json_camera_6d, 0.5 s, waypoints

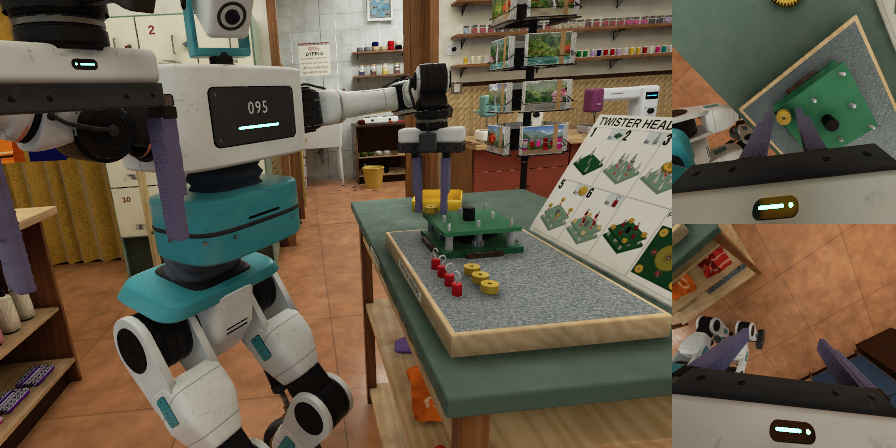R -201 22 382, 6 96 28, -57 26 -78, 128. L 204 -36 922, 6 96 28, 91 6 -41, 42. Base. Camera 333, -6 -96 -28
{"right": {"position": [-0.201, 0.022, 0.382], "rotation": [0.820, 0.112, -0.562, -0.570, 0.260, -0.780], "gripper": 0.128}, "left": {"position": [0.204, -0.036, 0.922], "rotation": [0.415, -0.275, 0.867, 0.908, 0.065, -0.414], "gripper": 0.042}, "base": [0.000, 0.000, 0.000]}

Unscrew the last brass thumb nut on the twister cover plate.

{"right": {"position": [-0.201, 0.022, 0.382], "rotation": [0.820, 0.112, -0.562, -0.570, 0.260, -0.779], "gripper": 0.128}, "left": {"position": [0.204, -0.037, 0.922], "rotation": [0.998, -0.046, -0.048, -0.033, 0.281, -0.959], "gripper": 0.042}, "base": [0.000, 0.000, 0.000]}
